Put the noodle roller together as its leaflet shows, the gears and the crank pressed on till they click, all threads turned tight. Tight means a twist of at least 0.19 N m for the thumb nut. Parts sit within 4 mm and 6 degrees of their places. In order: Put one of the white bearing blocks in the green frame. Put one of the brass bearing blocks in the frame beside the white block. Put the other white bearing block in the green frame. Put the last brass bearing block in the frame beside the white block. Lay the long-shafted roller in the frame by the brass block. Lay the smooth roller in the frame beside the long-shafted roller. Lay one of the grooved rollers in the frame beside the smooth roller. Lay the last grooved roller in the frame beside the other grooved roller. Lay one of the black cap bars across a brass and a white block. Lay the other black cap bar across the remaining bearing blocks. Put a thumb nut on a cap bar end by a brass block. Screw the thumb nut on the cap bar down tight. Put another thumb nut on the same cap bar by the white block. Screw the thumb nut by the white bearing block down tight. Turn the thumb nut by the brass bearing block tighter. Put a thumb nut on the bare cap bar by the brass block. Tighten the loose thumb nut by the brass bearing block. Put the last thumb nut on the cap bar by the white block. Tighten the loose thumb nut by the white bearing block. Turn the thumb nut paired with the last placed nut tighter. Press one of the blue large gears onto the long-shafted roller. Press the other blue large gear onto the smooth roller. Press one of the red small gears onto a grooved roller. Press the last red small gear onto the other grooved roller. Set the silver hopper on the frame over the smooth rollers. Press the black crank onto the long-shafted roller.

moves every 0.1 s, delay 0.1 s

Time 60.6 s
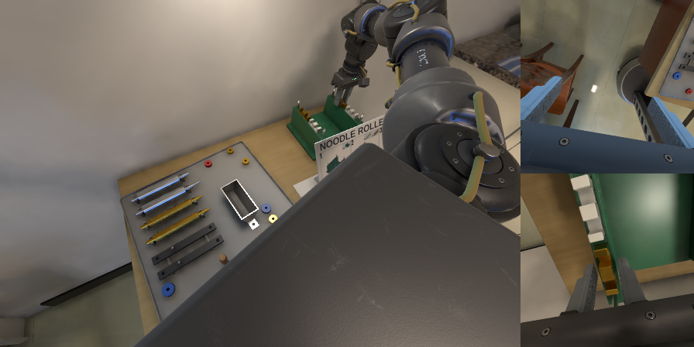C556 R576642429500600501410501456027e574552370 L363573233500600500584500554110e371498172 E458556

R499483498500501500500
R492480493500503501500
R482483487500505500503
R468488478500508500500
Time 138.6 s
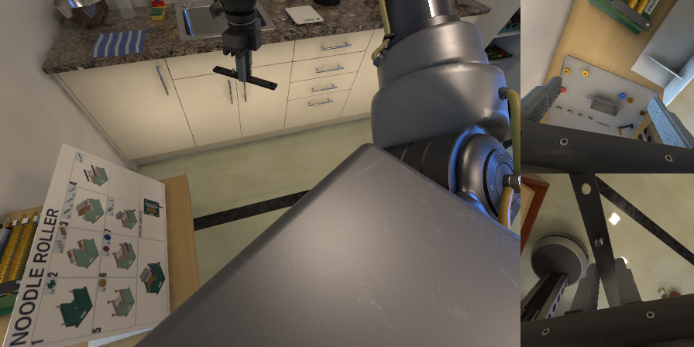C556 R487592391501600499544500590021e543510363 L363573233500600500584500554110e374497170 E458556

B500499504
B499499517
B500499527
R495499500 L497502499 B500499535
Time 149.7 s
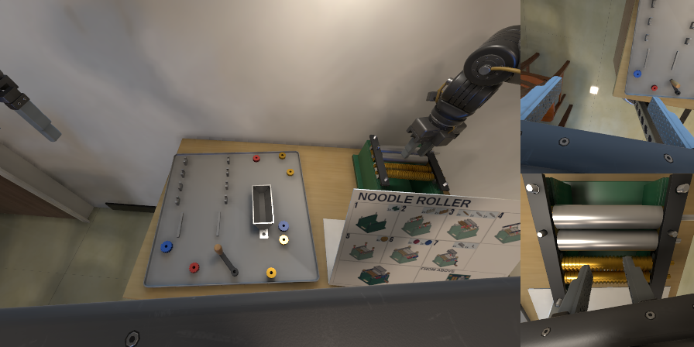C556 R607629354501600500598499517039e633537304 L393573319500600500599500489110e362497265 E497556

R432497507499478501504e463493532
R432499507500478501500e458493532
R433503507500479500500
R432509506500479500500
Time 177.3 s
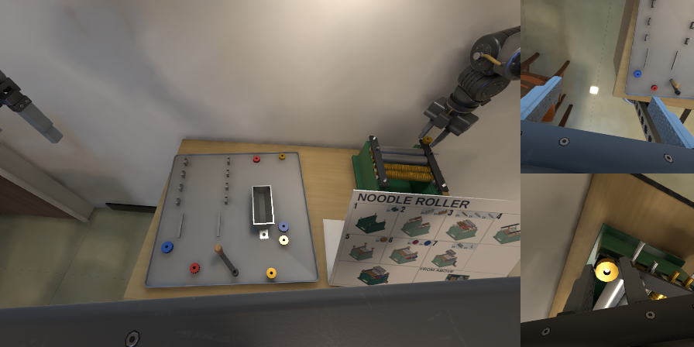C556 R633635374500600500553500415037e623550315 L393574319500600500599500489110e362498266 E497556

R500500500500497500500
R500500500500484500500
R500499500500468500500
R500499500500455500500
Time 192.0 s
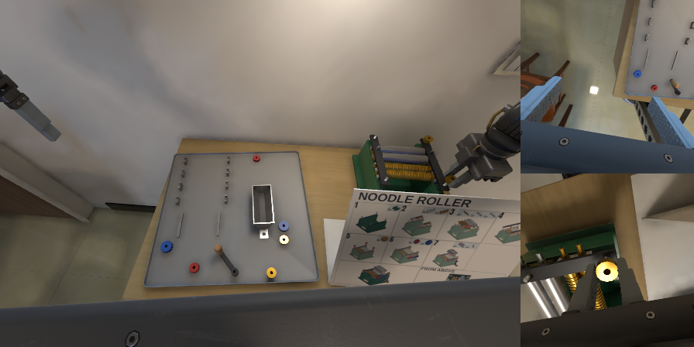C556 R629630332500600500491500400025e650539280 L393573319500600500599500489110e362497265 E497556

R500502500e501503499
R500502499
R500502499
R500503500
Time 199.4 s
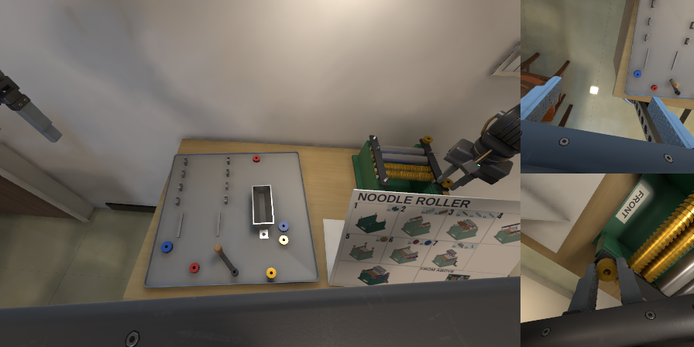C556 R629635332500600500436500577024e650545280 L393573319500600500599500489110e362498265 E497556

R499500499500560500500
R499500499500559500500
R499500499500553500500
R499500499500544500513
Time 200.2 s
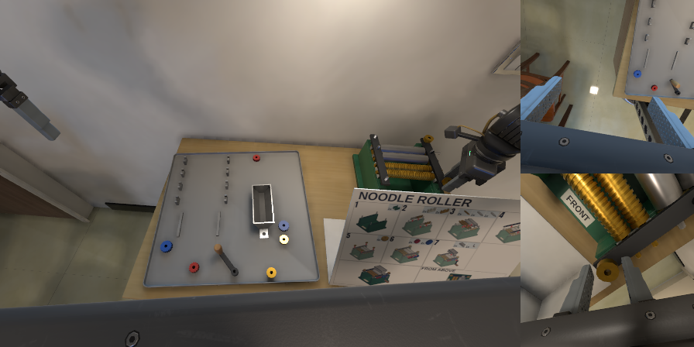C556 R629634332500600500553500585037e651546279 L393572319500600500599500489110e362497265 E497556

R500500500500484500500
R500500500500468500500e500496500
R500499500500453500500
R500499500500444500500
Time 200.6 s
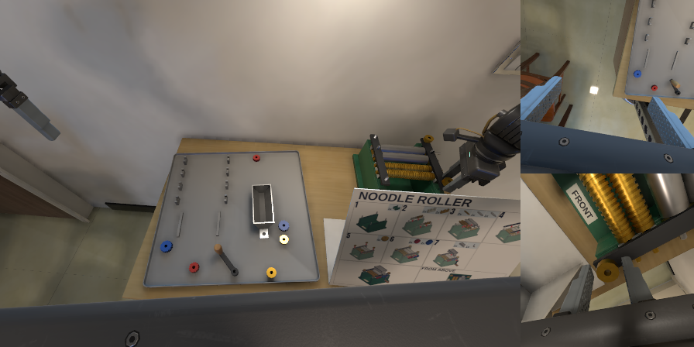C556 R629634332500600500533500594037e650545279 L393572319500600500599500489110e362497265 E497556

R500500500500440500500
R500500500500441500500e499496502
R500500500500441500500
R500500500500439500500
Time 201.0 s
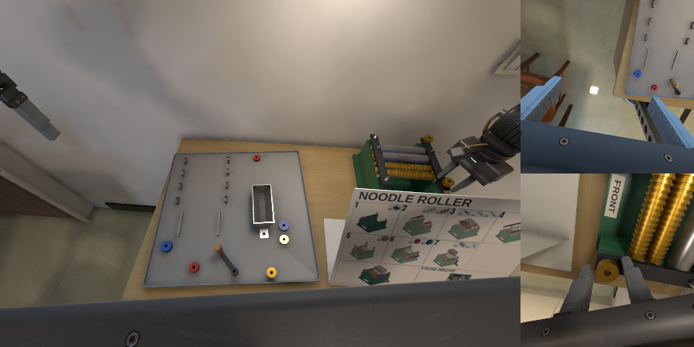C556 R629634332500600500456500590037e650545280 L393573319500600500599500489110e362497265 E497556

R500501499500440500500
R500499500501440500500
R500499500500441500500e499496501
R500500500500440500500
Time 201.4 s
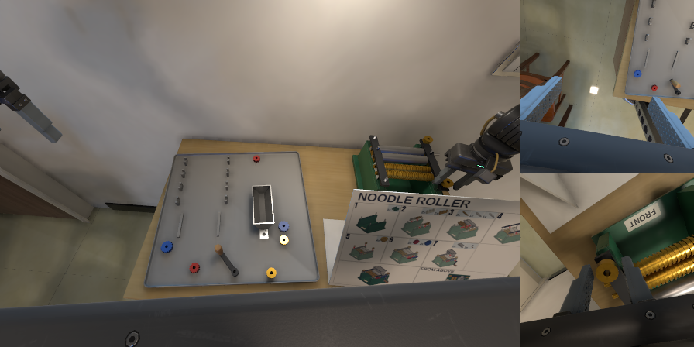C556 R629635332500600500404500528037e650545280 L393574319500600500599500489110e362498266 E497556

R500500500500440500500
R500500499500440500500
R500500500500440500500e499495501
R500500500500440500500
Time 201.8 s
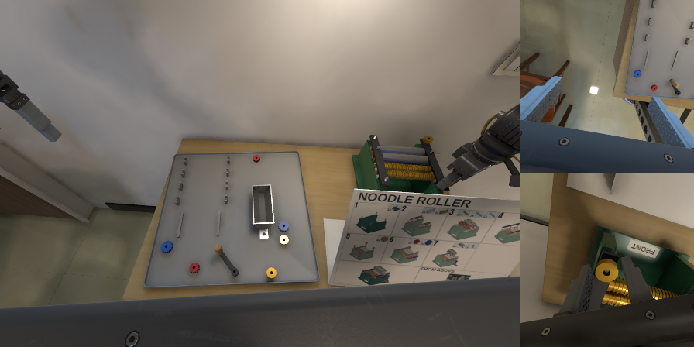C556 R629634332500600500415500447037e650544280 L393573319500600500599500489110e362498265 E497556

R500499500500440500500
R500500500500441500500
R500500500500446500500
R500500500500456500475e499496501
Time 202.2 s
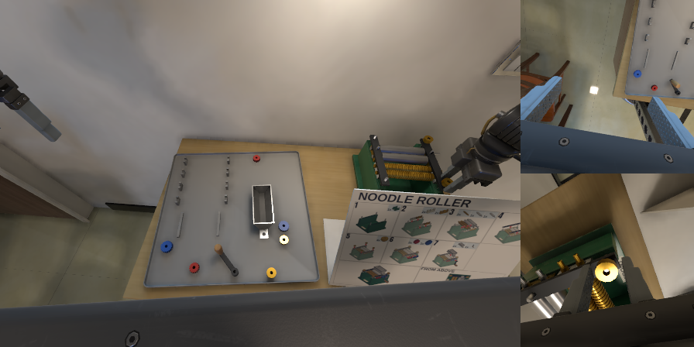C556 R629634332500600500482500402037e650542280 L393573319500600500599500489110e362497265 E497556

R500500500500473500500
hold
hold
R500500499499500500500
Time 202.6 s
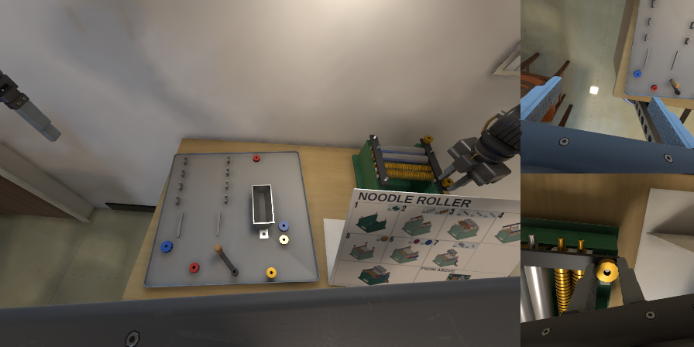C556 R629634332500600501523500403025e650541280 L393573319500600500599500489110e362497265 E497556

hold
hold
hold
R500500499500516500500
R500500500500534500500
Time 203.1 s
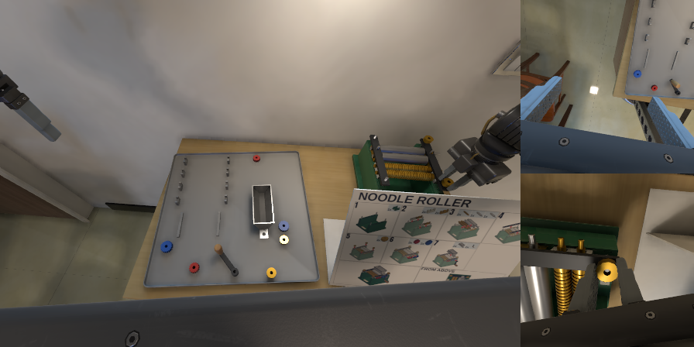C556 R629634332500600500522500402024e650541280 L393573319500600500599500489110e362497265 E497556

R500500500500549500500
R500500499500556500500
R500500499500559500500e500501500
R500500499500560500500
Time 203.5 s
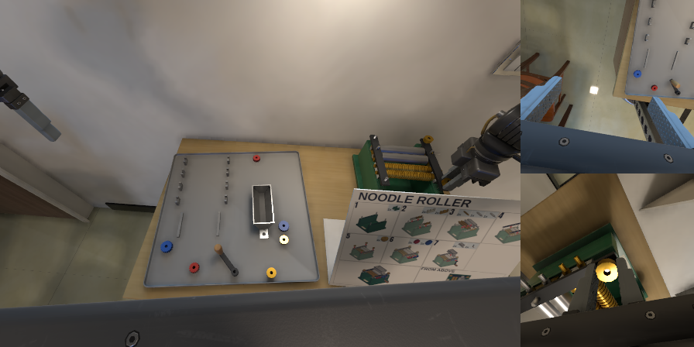C556 R629634332500600500455500411024e650543280 L393573319500600500599500489110e362497265 E497556

R500500499500560500500
R500500499500560500500
R500500499500560500500e500502500
R499500499500560500500
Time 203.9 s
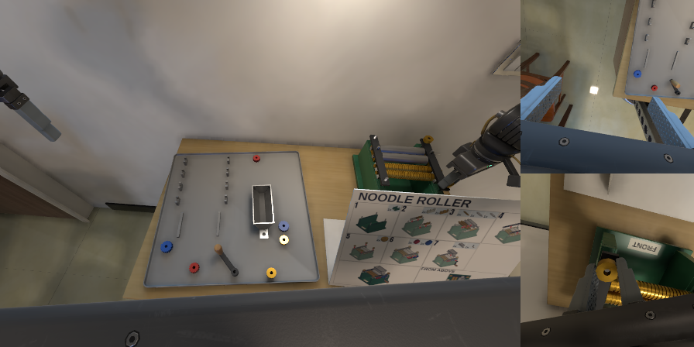C556 R629634332500600500404500473024e650544280 L393573319500600500599500489110e362497265 E497556

R499500499500560500500
R499500499500560500500
R499500499500560500500e500500500
R499500499500560500500
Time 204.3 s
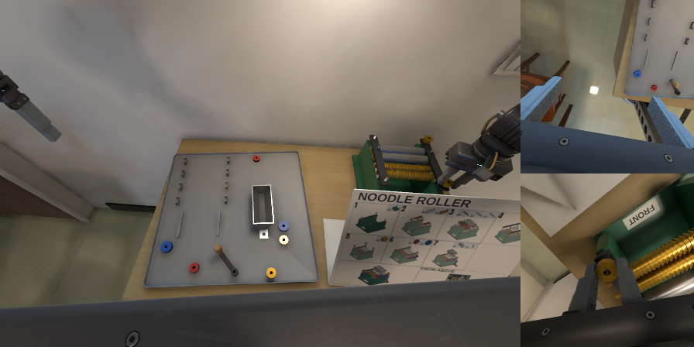C556 R629635332500600500415500553024e650545280 L393573319500600500599500489110e362498265 E497556

R499500499500561500500
R499500499500561500500
R499500499500560500500
R499500499500559499500e500500500
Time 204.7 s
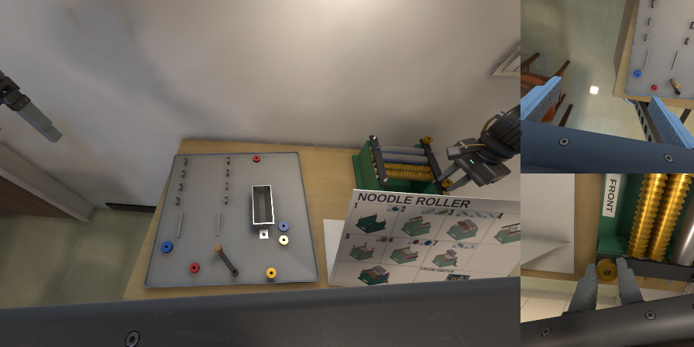C556 R629635332500600500483500599024e650546279 L393574319500600500599500489110e362498265 E497556

R499500499500553499500
R499500499500544500513
R499500500500526500500
R499500500500511500500
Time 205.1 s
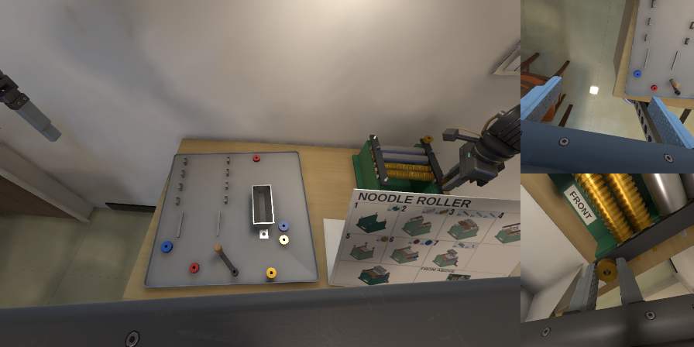C556 R629635332500600500549500587029e650546279 L393573319500600500599500489110e362498265 E497556

hold
R500500500500497500500
R500500500500484500500
R500500500500468500500
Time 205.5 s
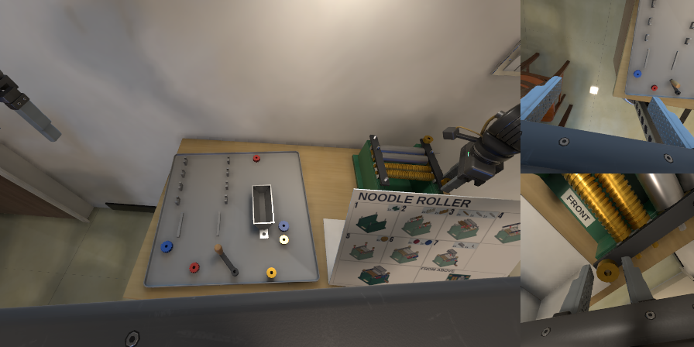C556 R629635332500600500550500587037e650546280 L393573319500600500599500489110e362497265 E497556

R500500500500453500500e500496500
R500500499500445500500
R500499500500441500500
R500499500500440500500
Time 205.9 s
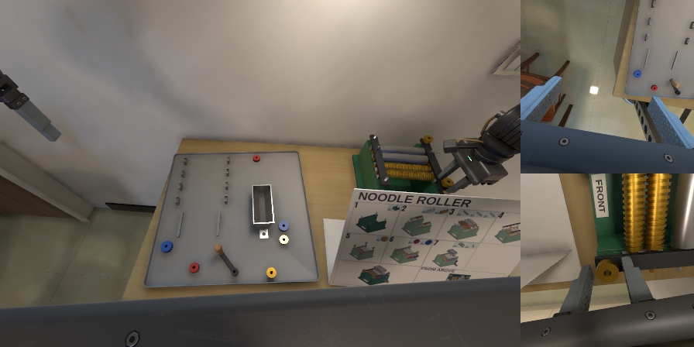C556 R629634332500600500485500599037e650545280 L393573319500600500599500489110e362497265 E497556

R500500500500441500500
R500500500500441500500e500496500
R500500500500440500500
R500499500500439500500
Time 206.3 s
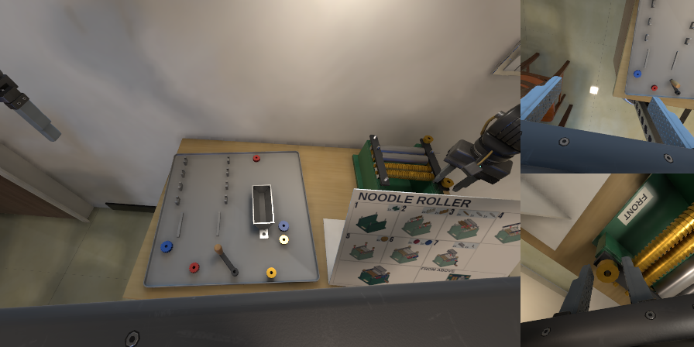C556 R629635332500600500417500556037e650545280 L393573319500600500599500489110e362498265 E497556

R500500499500441500500
R500500500500440500500e499496501
R500500500500440500500
R500499501500440500500
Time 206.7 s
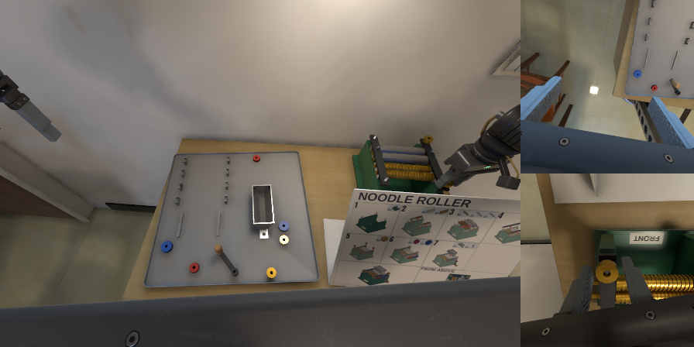C556 R629635332500600500403500476037e650544280 L393573319500600500599500489110e362497266 E497556

R500500499500441500500
R500500500500441500500e499496501
R500500500500439500500
R500499500500441500500
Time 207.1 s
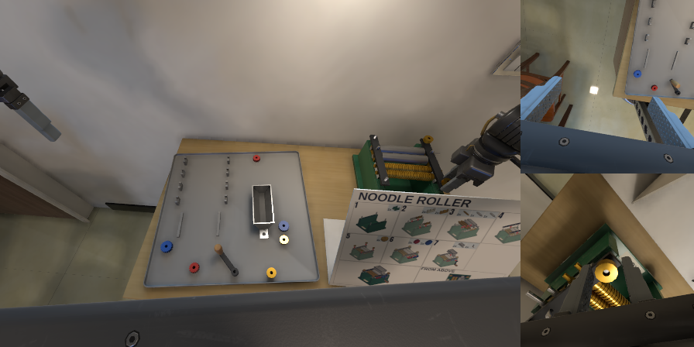C556 R629634332500600500453500412037e650543280 L393573319500600500599500489110e362497266 E497556

R500500499499448500500
R500500500499456500475
R500500500500473500500
R500500500
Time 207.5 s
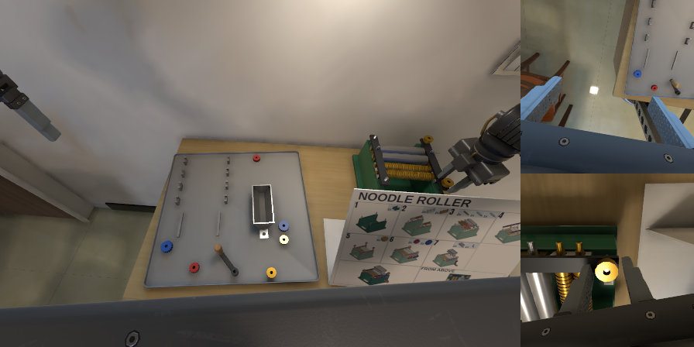C556 R629634332500600500519500402032e650542281 L393573319500600500599500489110e362497265 E497556

hold
hold
hold
R500500500500516500500e500497500
R500500500500534500500
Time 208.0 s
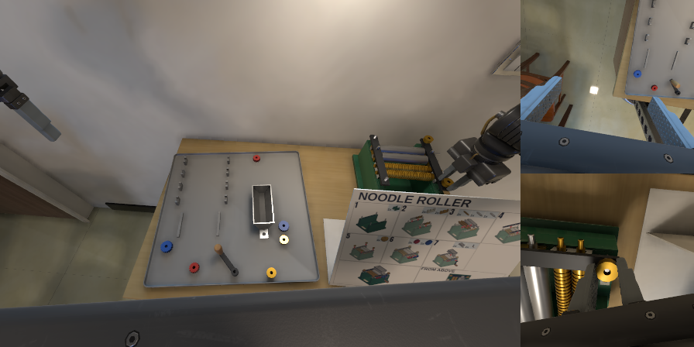C556 R629634332500600500522500402025e650542280 L393573319500600500599500489110e362497265 E497556

R500500500500548500500
R500500499500555500500
R500500499500559500500
R500500499500560500500e500502500
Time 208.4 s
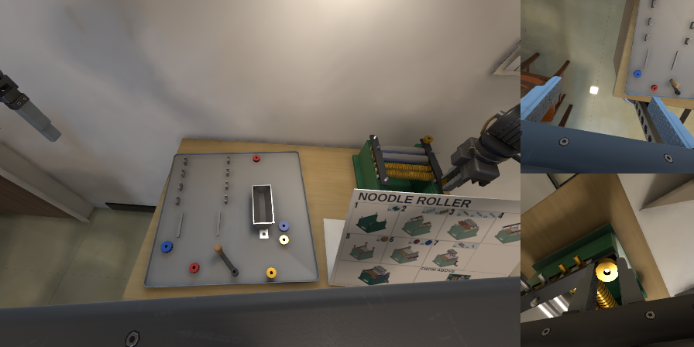C556 R629634332500600500456500410025e650543280 L393573319500600500599500489110e362497265 E497556

R500500499500560500500
R500500499500560500500
R500500499500560500500e500501500
R500500499500561500500
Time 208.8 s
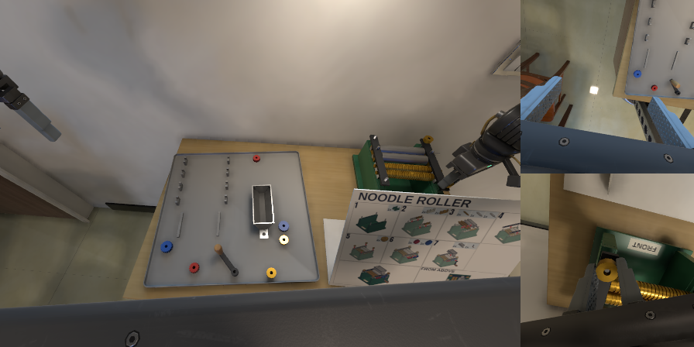C556 R629635332500600500404500473024e650544280 L393573319500600500599500489110e362497265 E497556

R499500499500560500500
R499500499500559500500
R499500499500559500500
R499500499500560500500e500500499
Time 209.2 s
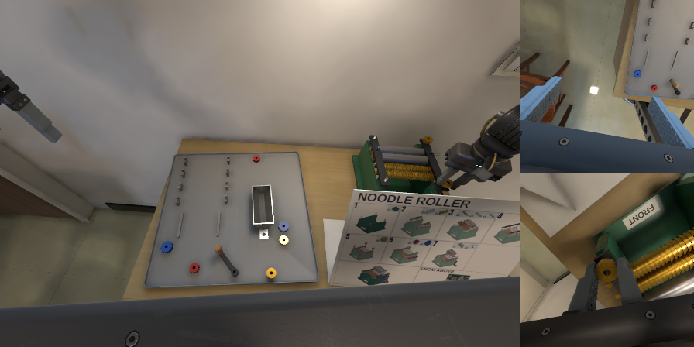C556 R629635332500600500415500553024e650545280 L393573319500600500599500489110e362498265 E497556

R499500499500560500500
R499500499500559500500
R499500499500560500500
R499500499500560499500
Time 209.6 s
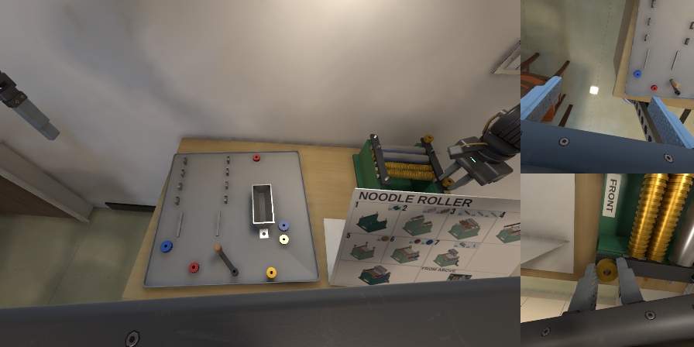C556 R629634332500600500482500598024e650545279 L393572319500600500599500489110e362497265 E497556

R499500499500554499500e499500502
R499500499500544500513
R499500499500526500500
hold
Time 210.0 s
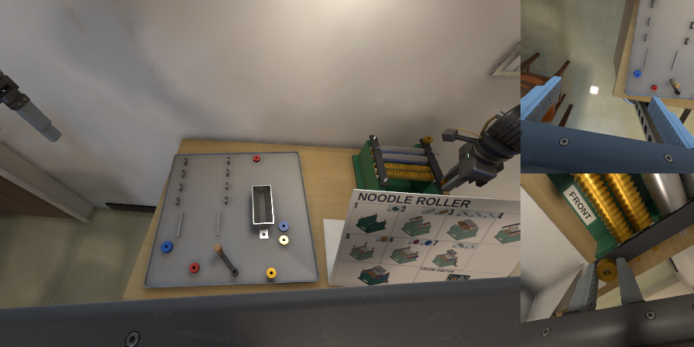C556 R629635332500600500549500587024e650546279 L393573319500600500599500489110e362498265 E497556

hold
hold
R500500501
R500500501500497500500
R500500500500484500500
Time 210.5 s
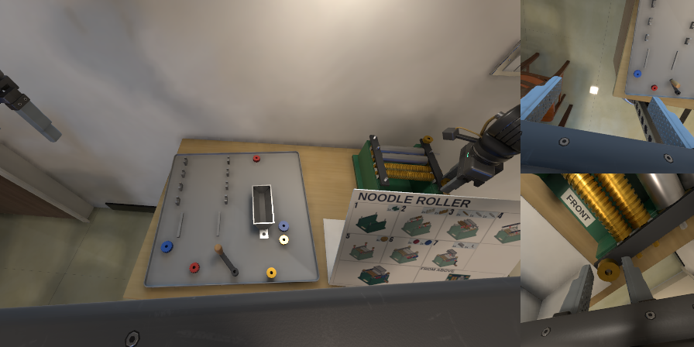C556 R629635332500600500552500585037e650546280 L393573319500600500599500489110e362498266 E497556

R500500500500468500500
R500500500500453500500
R500500500500445500500e499496501
R500500500500440500500
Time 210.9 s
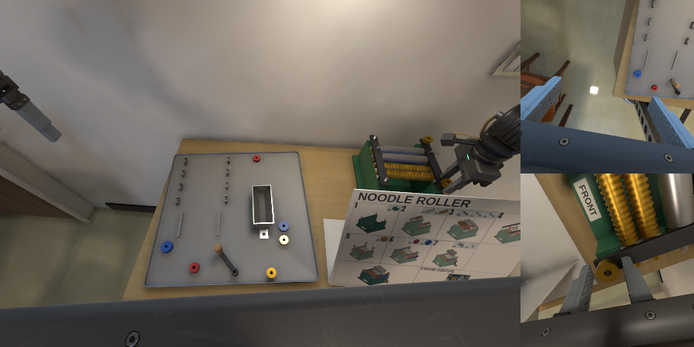C556 R629635332500600500517500599037e650546280 L393573319500600500599500489110e362498266 E497556

R500499500500440500500
R500500499500440500500
R500500500500441500500e500497500
R500500500500440500500
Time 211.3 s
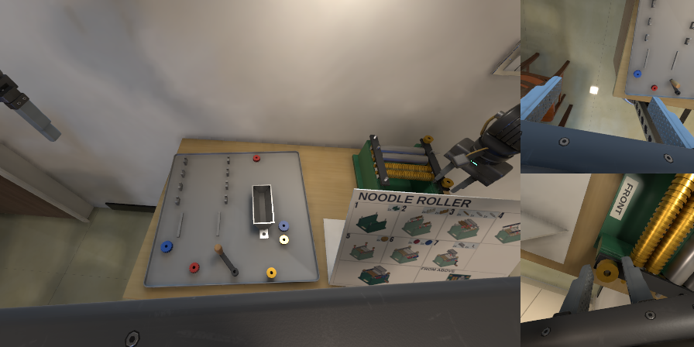C556 R629635332500600500438500579037e650545280 L393573319500600500599500489110e362497265 E497556

R500499500500439500500
R500500500500440500500
R500500500500441500500e499496501
R500500500500440500500
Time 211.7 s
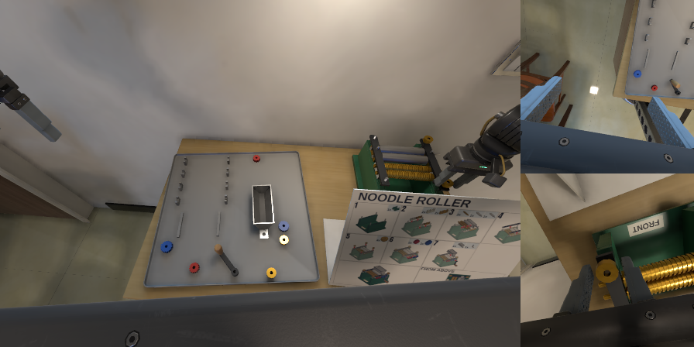C556 R629635332500600500400500507037e650545280 L393573319500600500599500489110e362498265 E497556

R500499500500440500500
R500500499499441500500
R500500500499441500500e499497502
R500500500500440500500
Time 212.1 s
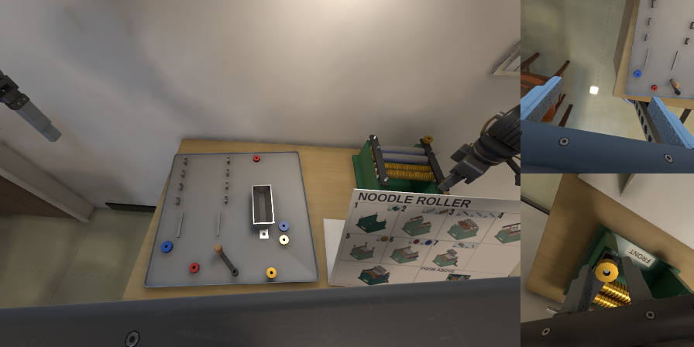C556 R629635332500600500428500431037e650543280 L393573319500600500599500489110e362498266 E497556

R500500500500440501500
R500500499500447500500e500496499
R500500500500457500475
R500499500500474500500
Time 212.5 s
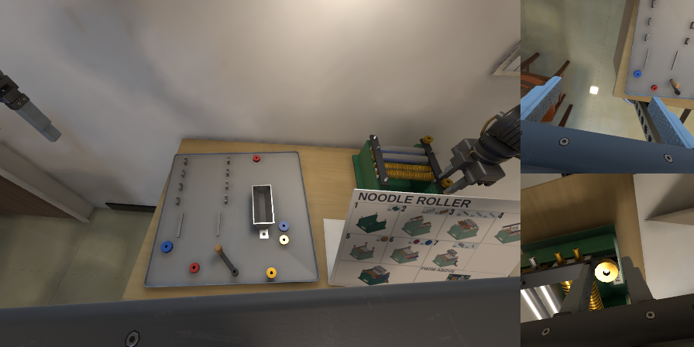C556 R629635332500600500500500400037e650542280 L393573319500600500599500489110e362497265 E497556

hold
R500500500500498500500
hold
hold
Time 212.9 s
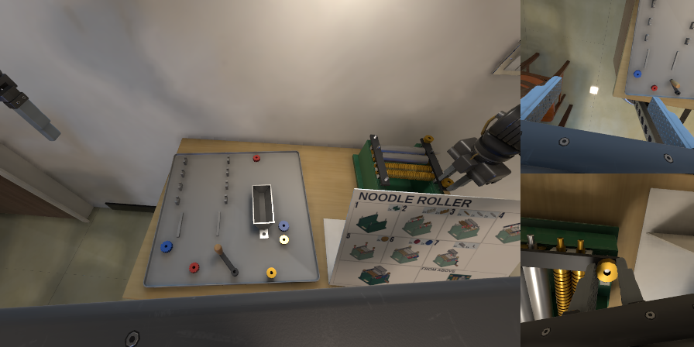C556 R629634332500600500523500403024e650541280 L393573319500600500599500489110e362497265 E497556

hold
R500500500500516500500
R500500500500534500500
R500500499500549500500
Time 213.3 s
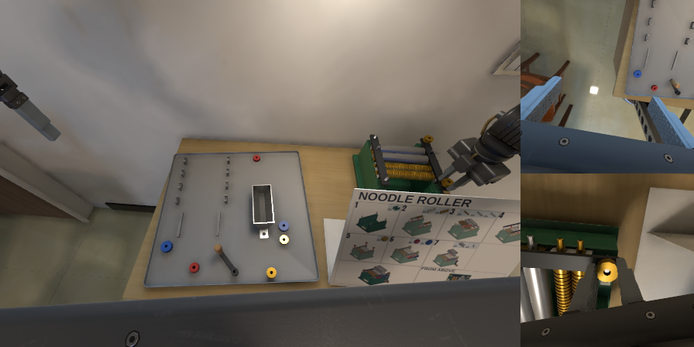C556 R629634332500600500517500401024e650542280 L393573319500600500599500489110e362497265 E497556

R500500499500555500500e500501500
R500500499500559500500
R500500499500560500500
R500500499500560500500
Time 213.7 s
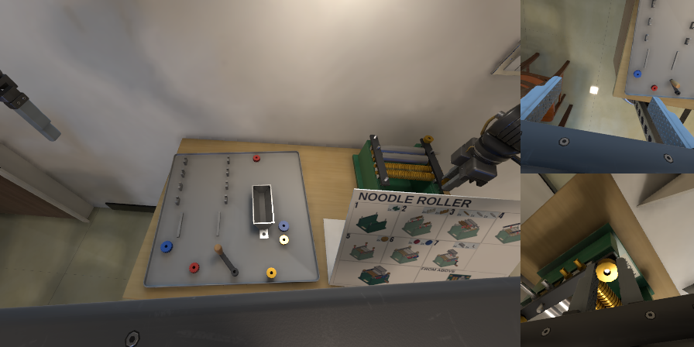C556 R629635332500600500446500416024e650543280 L393573319500600500599500489110e362497265 E497556

R500500499500560500500e500501500
R500500499500560500500
R500500499500559500500
R500500499500560500500
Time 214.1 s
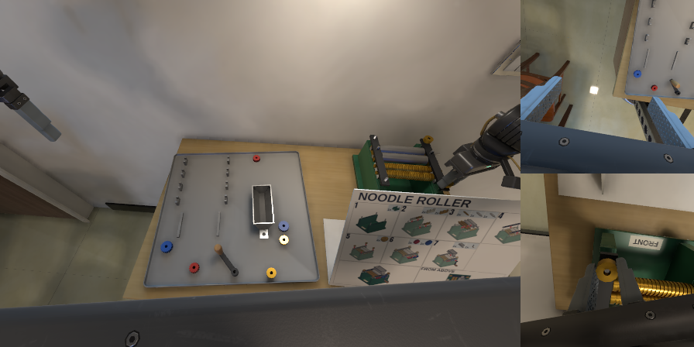C556 R629635332500600500401500483024e650544280 L393573319500600500599500489110e362497265 E497556

R499500499500560500500
R499500499500560500500e499500501
R499500499500560500500
R499500499500560500500
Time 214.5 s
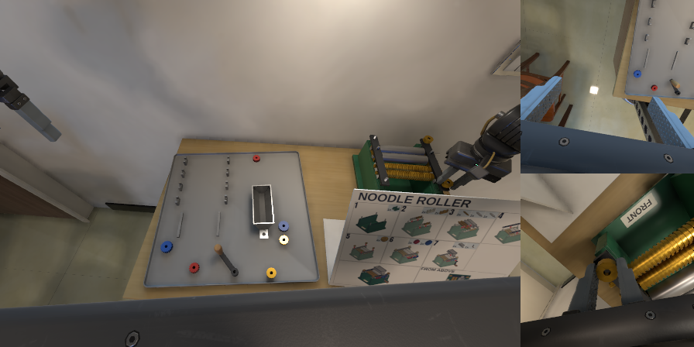C556 R629635332500600500421500562024e650545280 L393573319500600500599500489110e362497265 E497556

R499500499500560500500
R499500499500560500500
R499500499500559500500e499500501
R499500499500553500500
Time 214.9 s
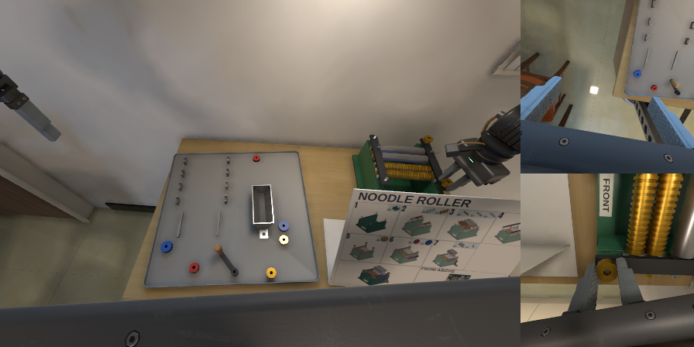C556 R629635332500600500493500600024e650546279 L393573319500600500599500489110e362497265 E497556

R499500499500544500513
R499500499500527500500
hold
R500500500500502500500
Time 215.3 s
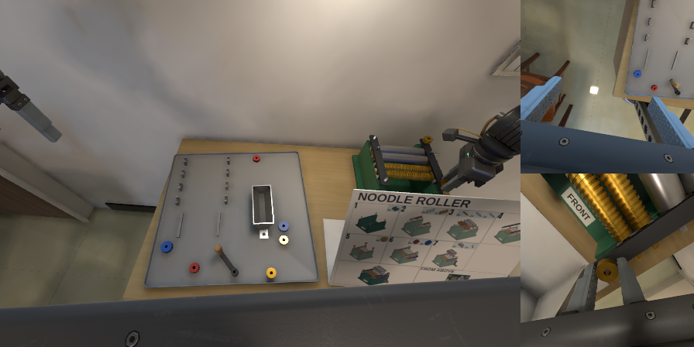C556 R629635332500600500551500586034e650547279 L393573319500600500599500489110e362498265 E497556

R500500501500498500500
R500500501500484500500
R500500500500468500500
R500500500500454500500
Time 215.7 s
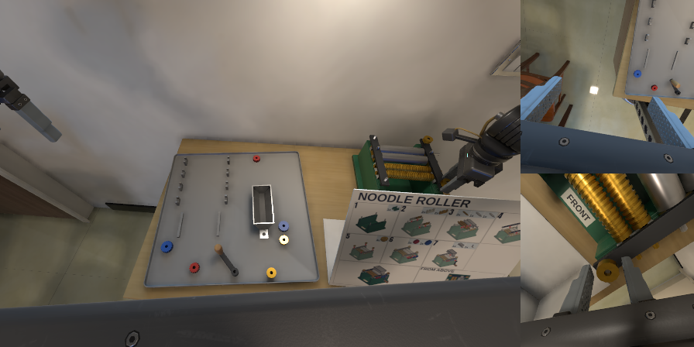C556 R629635332500600500546500589037e650547279 L393573319500600500599500489110e362498266 E497556

R500499500500447500500e499496501
R500499500500444500500
R499499500500443500500
R500500499500442500500
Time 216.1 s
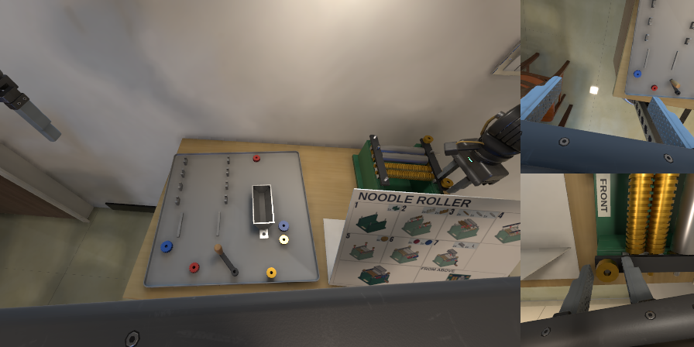C556 R629635332500600500479500598037e650545280 L393573319500600500599500489110e362497265 E497556

R500500500500442500500e500496500
R500500500500442500500
R500500500500441500500
R500500500500442500500
